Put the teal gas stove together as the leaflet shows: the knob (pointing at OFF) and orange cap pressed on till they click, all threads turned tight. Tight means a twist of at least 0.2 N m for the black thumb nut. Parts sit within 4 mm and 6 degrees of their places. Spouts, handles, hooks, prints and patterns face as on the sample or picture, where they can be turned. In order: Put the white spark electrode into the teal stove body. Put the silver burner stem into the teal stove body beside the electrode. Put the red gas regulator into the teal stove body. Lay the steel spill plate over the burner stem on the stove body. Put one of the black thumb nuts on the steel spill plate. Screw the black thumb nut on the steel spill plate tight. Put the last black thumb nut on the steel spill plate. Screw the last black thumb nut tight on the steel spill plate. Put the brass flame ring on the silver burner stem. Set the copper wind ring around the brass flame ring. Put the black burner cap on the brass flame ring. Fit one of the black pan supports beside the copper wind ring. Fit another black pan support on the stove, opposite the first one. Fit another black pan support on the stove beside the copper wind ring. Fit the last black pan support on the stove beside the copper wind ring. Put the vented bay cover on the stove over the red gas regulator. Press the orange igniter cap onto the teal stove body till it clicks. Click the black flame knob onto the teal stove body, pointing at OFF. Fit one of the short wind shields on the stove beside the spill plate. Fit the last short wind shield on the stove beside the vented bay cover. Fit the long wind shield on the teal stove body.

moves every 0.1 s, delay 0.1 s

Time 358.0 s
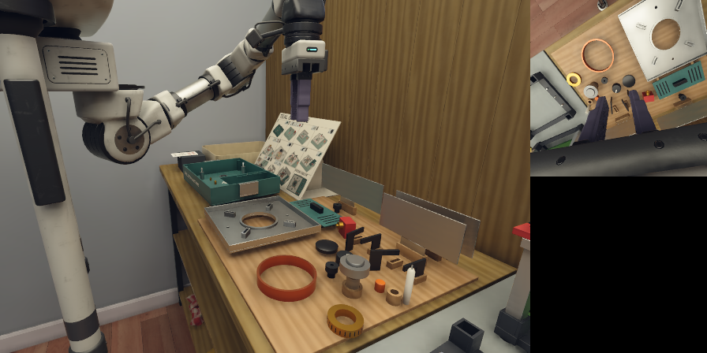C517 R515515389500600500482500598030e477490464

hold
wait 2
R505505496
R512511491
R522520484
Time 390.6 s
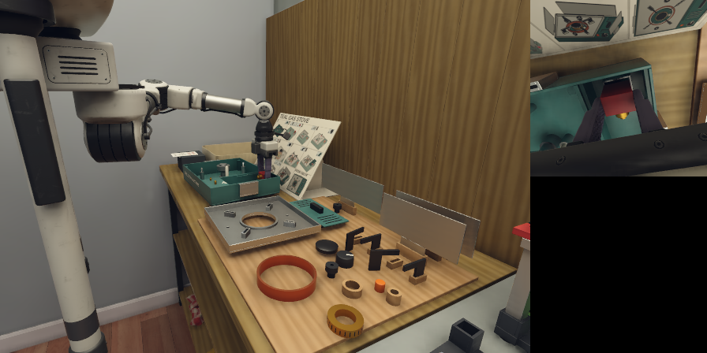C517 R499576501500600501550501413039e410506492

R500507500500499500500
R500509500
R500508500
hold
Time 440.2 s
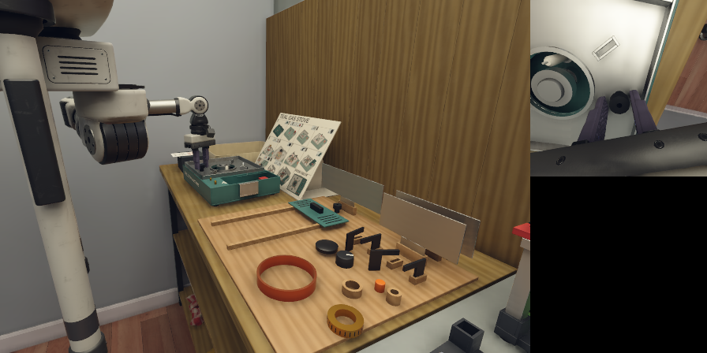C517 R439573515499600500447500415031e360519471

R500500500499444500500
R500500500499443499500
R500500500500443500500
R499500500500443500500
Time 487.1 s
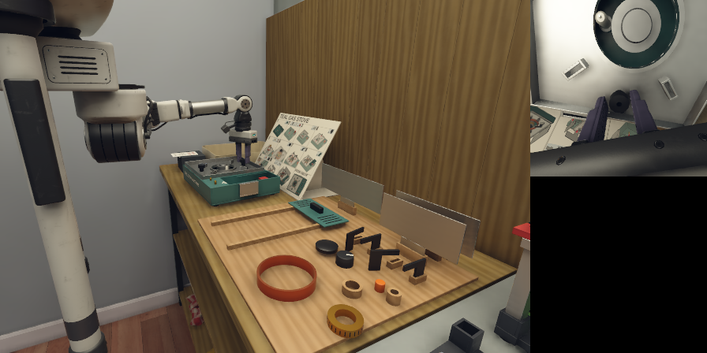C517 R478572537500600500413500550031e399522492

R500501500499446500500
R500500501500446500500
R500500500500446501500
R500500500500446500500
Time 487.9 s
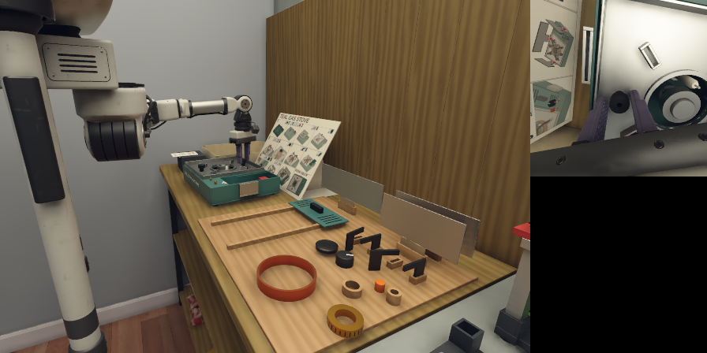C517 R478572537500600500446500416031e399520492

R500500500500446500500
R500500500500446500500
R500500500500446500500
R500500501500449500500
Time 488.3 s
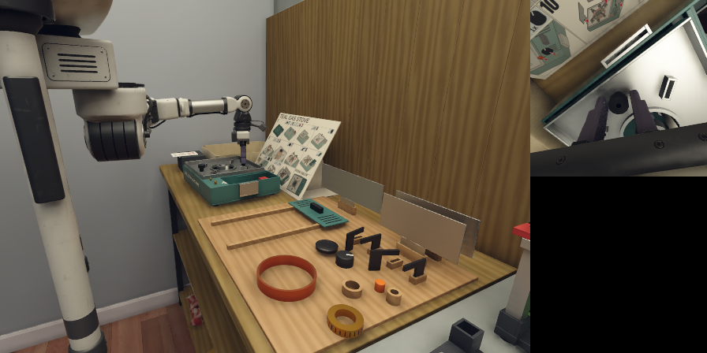C517 R478572537501600500519500402031e399519492

R500500500500467500500
hold
R499500500500498500500
R500500500500500500469
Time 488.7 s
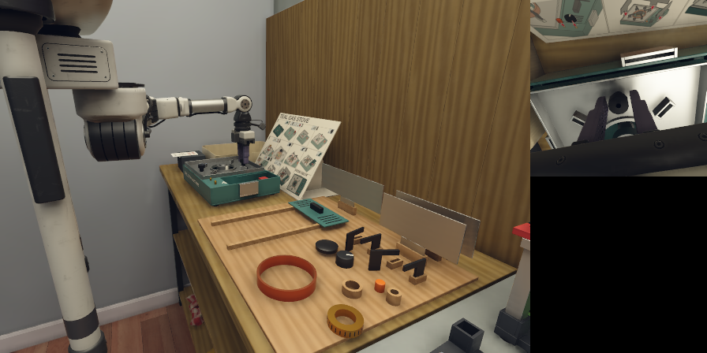C517 R478572537501600500555500416031e399518492

R500500500
hold
hold
hold
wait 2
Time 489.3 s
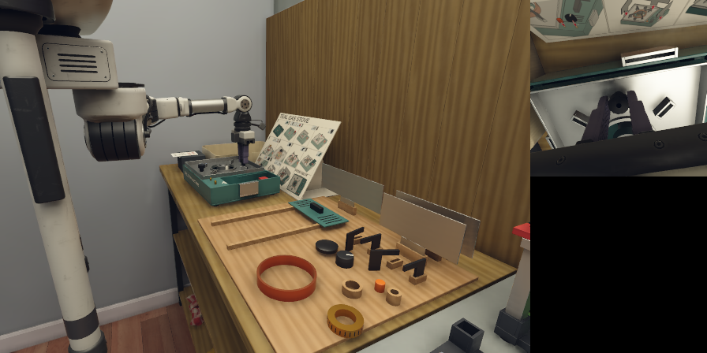C517 R478572537501600500555500416025e399518492

hold
R500500500500520500500
R500500499500541500500
R500500499500552500500
R500500499500552500500
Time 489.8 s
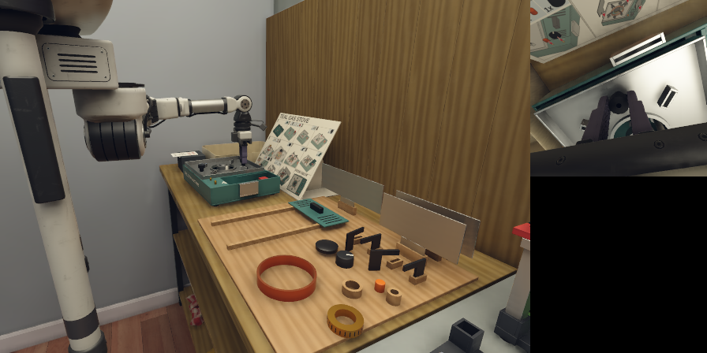C517 R478572537501600500522500402025e399519492

R500500499500552500500
R500500499500552500500
R500500499500552500500e500506500
R500500499500552500500
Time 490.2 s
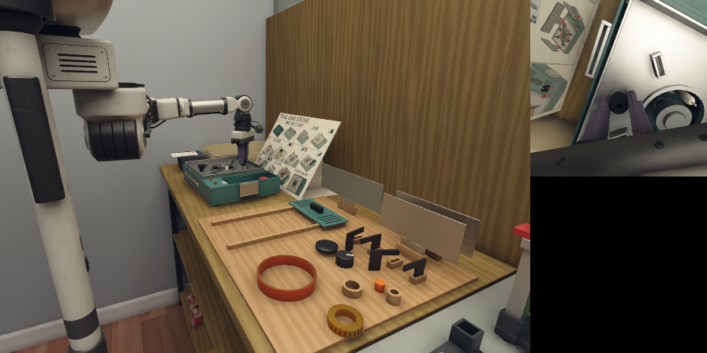C517 R478572537500600500451500413025e399519492

R500500499500552499500
R500500500500552499500
R500500500500552499500
R500500500501549499500
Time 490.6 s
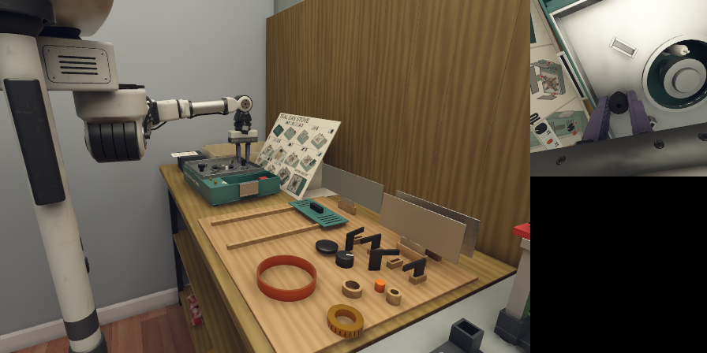C517 R477572537500600499405499468025e399521492

R500500500500532499500
R500500500500514499500
hold
hold
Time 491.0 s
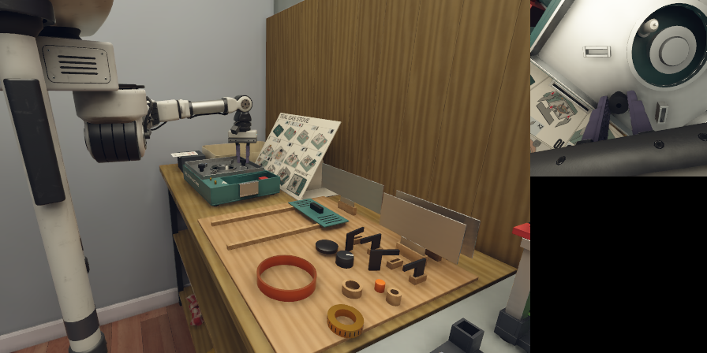C517 R477572537499600499400500505025e399521492

R500500500500510499500
R500500500500520499500
R500500500500525499500
R500500500500524500500
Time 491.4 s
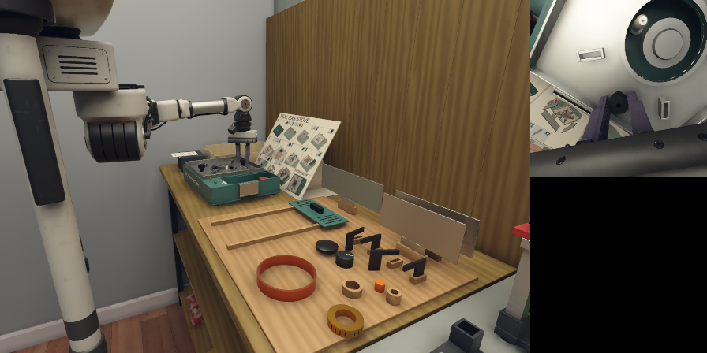C517 R477572537500600499402500521025e399521492

R500500500500516500500
hold
hold
hold
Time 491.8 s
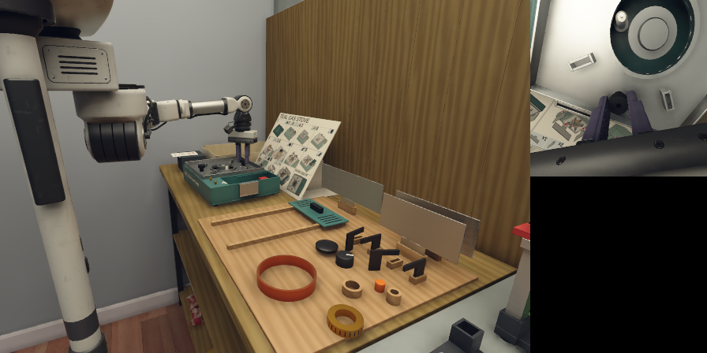C517 R477572537500600499408500538024e399521492

R500500500500510500500
R500500500500519500500
R500500500500524500500
R500500500500522499500
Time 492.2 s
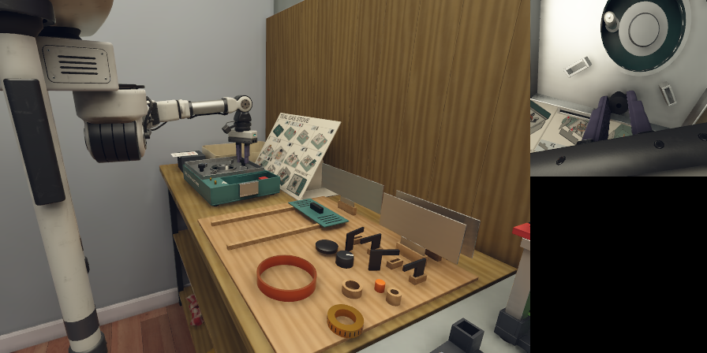C517 R477572537499600499415500553023e399521492

R500500500500515499500
hold
hold
hold
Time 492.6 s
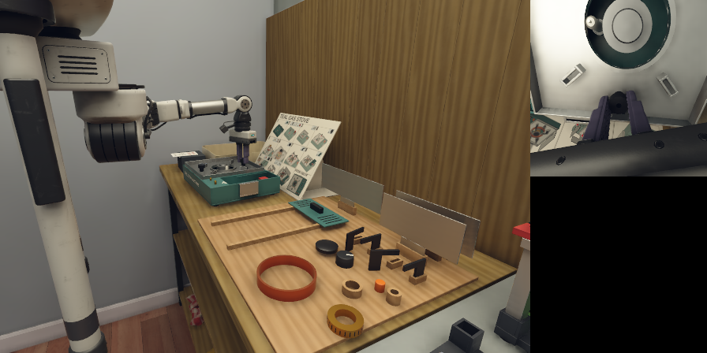C517 R477572537500600499425500566023e399521492

R500500500500501500510
R500500500500501500508
hold
hold
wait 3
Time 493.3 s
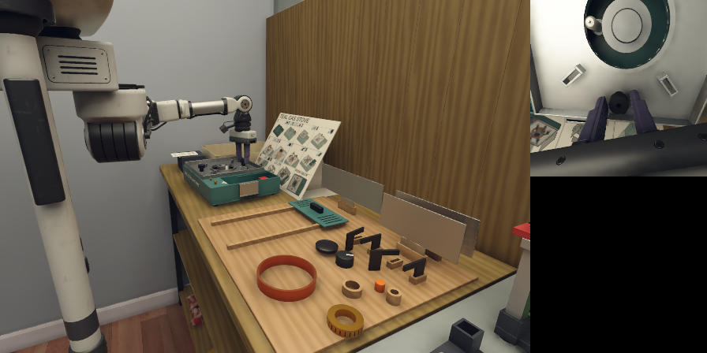C517 R477572537500600500425500566031e399521492

hold
R500492500
R501483497500500500539
R505478484
R509481467
R514490451
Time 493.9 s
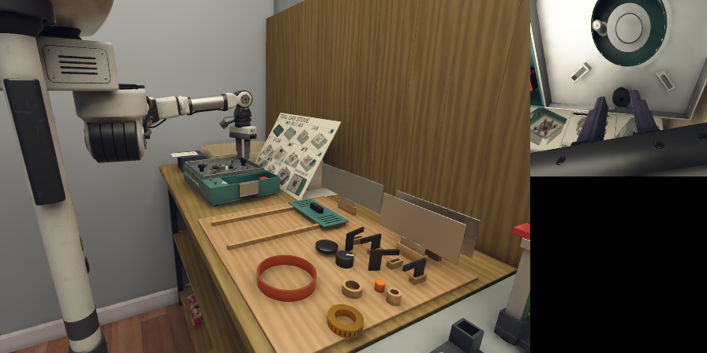C517 R478567534500600500425500566039e399519492

R517498442e496501499
R518503438e499503500
R518504437e503503501
R518503437
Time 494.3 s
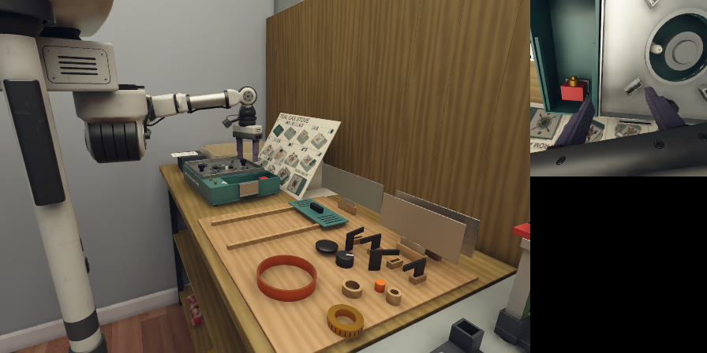C517 R484565512499600500425499566070e397518491

R519503437
R519503437
R518503437
R518503437
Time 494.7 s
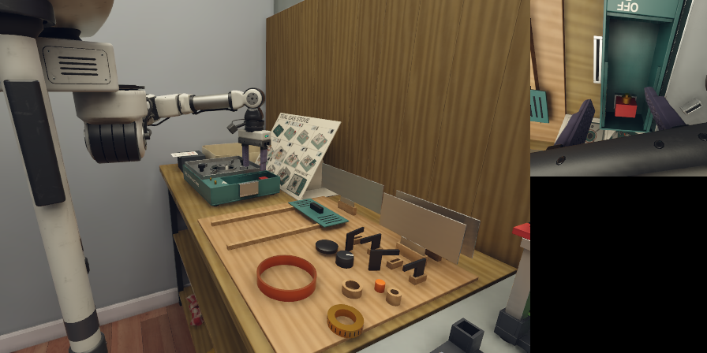C517 R491567487499600500425499566070e402517492

R518504437
R518504437
R518504438
R518503438
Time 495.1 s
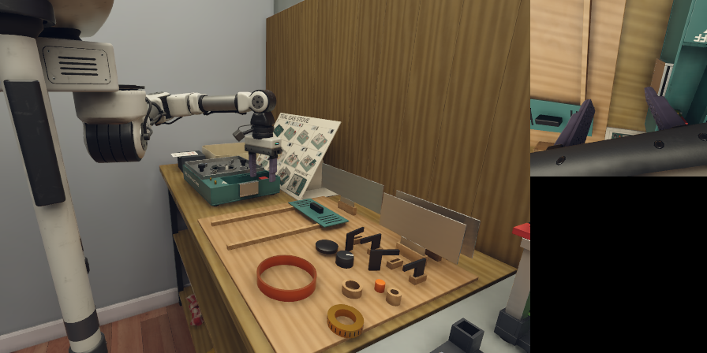C517 R498568461499600500425499566070e414516494

R517503437
R517503437
R518504438
R518504438
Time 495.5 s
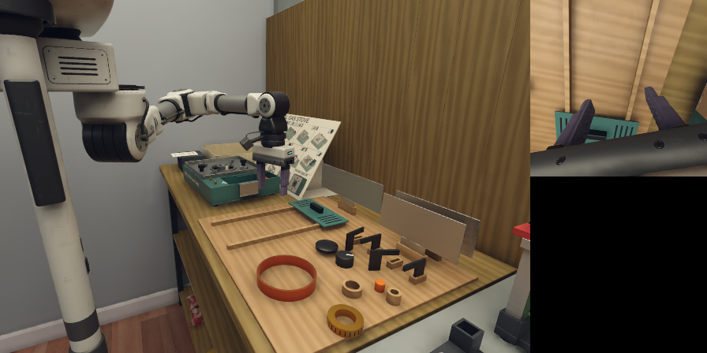C517 R505570436499600501425499566070e435513492

R517504438
R517503437
R517504438499500500500
R518504438
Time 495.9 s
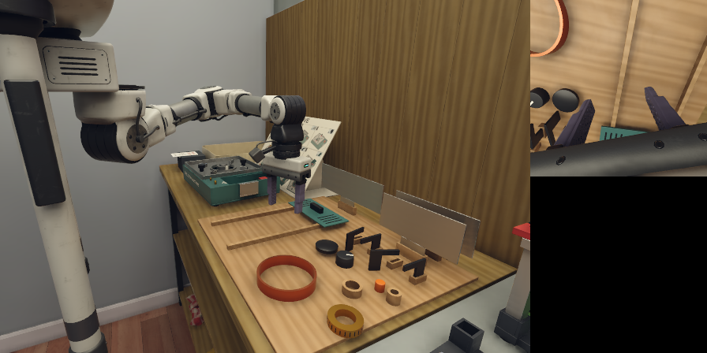C517 R512571411500600501425499566070e460511484

R518504438
R517503438
R517504438
R517504438
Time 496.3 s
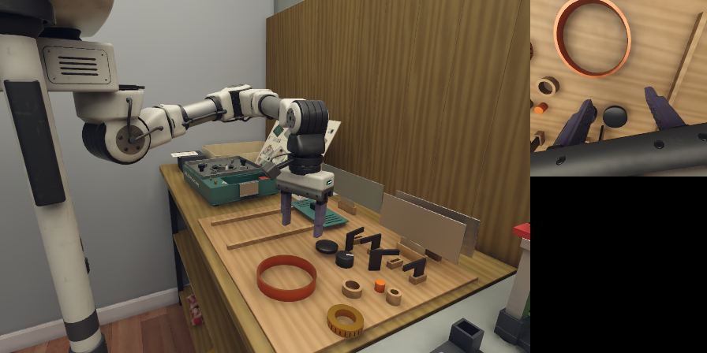C517 R520573385499600500425499566070e482510467

R517504438
R517504438
R517505440
R515513449500501500500
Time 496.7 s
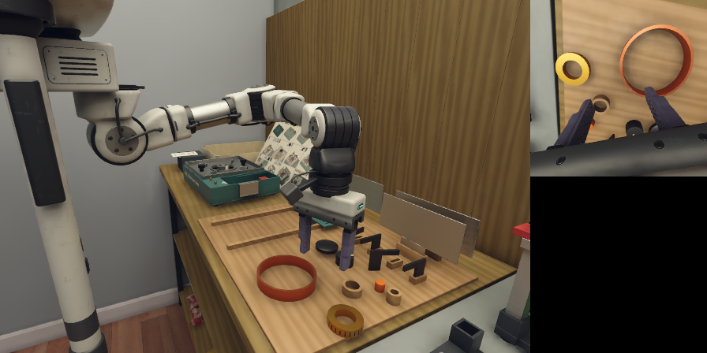C517 R527574360500600500425500566070e499511446

R511520461
R506524478
R502521492
R501513500
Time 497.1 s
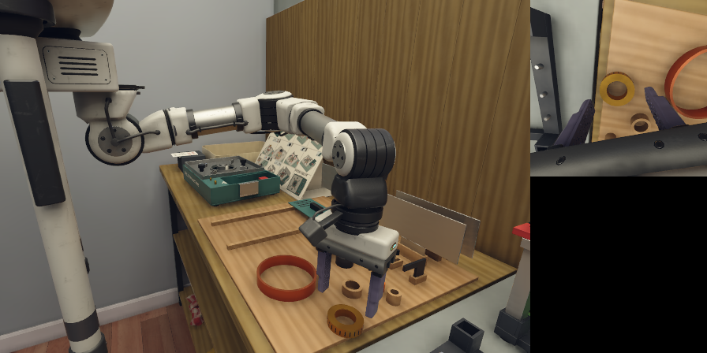C517 R531581343499600500426499567070e506515429

hold
hold
hold
R500505501
R500511502500499500500
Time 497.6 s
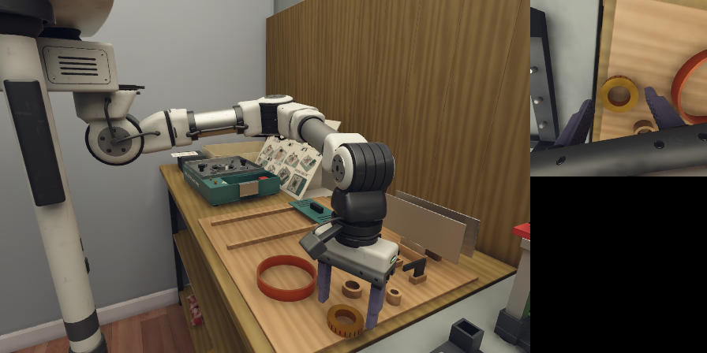C517 R532584343500600500426500567070e506516429

R500515501
R500513501
R500508500
R500503500
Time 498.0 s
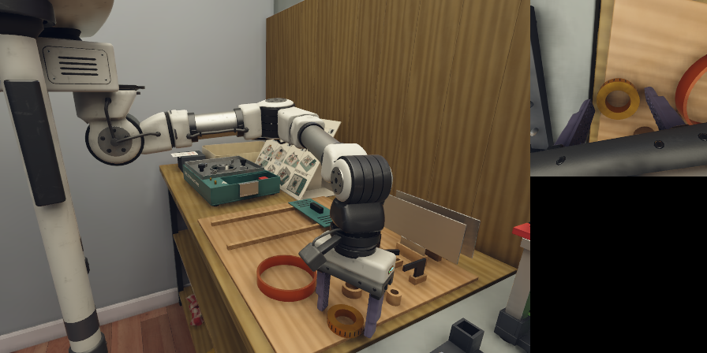C517 R532589343500600500425500566070e506519429

hold
R500500500500500500460
R500500500500500500460
R500500500500500500460
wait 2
